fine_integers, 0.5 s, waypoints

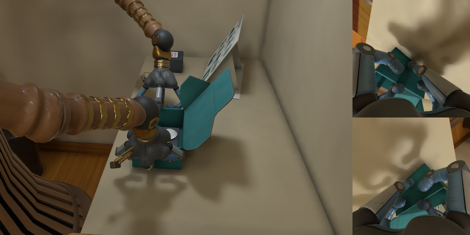R 464 -366 38, 18 42 -89, 35 82 46, 15, tips 0 -1 179, 34 0 132, 0 34 126, -34 0 132. L 569 -119 36, -17 -43 -89, 35 81 -47, 17, tips 0 0 179, 35 0 132, 0 -37 124, -34 0 132. Base. Camera 251 -1121 689, 30 79 -53, 94 -34 3
46391,-36555,3810,5919,29003,6966,1527,0,-59,17866,3377,-1,13239,-26,3428,12557,-3444,-9,13226,56916,-11876,3552,-5918,-29101,7213,1719,0,-9,17898,3468,-43,13250,38,-3688,12408,-3440,11,13206,0,0,0

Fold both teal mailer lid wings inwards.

45742,-38736,6988,5879,29255,6773,1072,0,73,17840,3447,16,13303,-3,3239,14242,-3468,-11,13248,56937,-11881,1809,-5895,-29184,6757,1376,0,-12,17898,3475,-47,13241,-143,-3230,13652,-3443,-14,13227,6,2,2
